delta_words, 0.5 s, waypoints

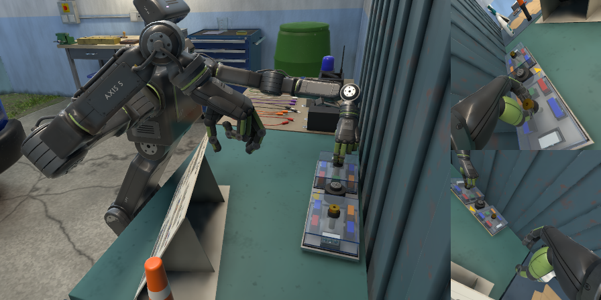R 1 278 529, 0 100 0, 100 0 -6, 46, tips 15 16 124, 24 77 126, 6 77 125, -10 40 66, -21 39 59. L 369 564 946, -1 100 -1, 32 1 95, 19, tips 16 -29 124, 24 -63 125, 6 -64 125, -10 -43 56, -22 -42 51. Base. Camera 660, -2 48 88, 100 5 0

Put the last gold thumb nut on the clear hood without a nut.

R near 1 tipaway 0t500499500i500500500r500500500l500500500 L up 2 ccw 12 tipright 1 open 5t500503500i500497500m500497500r500500500l501501501 B500500500
